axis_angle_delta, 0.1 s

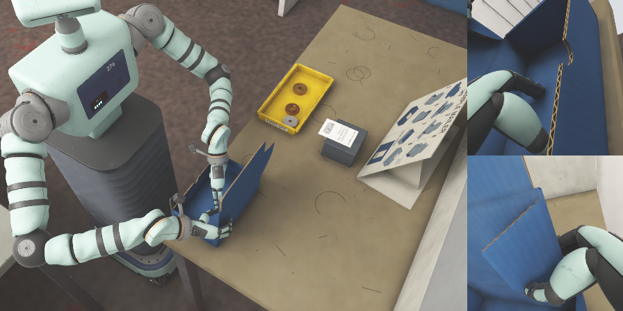R 536 -108 1037, 2 87 -49, 98 -12 -17, 31, tips 12 16 104, 17 60 105, 3 60 105. L 443 3 913, 3 -3 -100, -61 79 -4, 81, tips 13 12 102, 18 -88 105, 3 -90 106. Base. Camera 816 -519 2063, -29 48 -83, 85 52 0

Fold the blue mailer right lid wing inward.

right position: -0.1 -0.7 -0.1; rotation: 0.50 0.86 -0.12 0.1; gripper: 4.6; thumb: 0.2 -1.0 -0.1; index: 0.0 0.9 0.0; middle: 0.0 0.8 0.0
left position: 0.0 0.1 -1.0; rotation: 0.55 0.80 0.26 0.7; gripper: 7.3; thumb: 0.1 -0.6 0.1; index: 0.0 -0.2 0.0; middle: 0.0 1.1 0.2
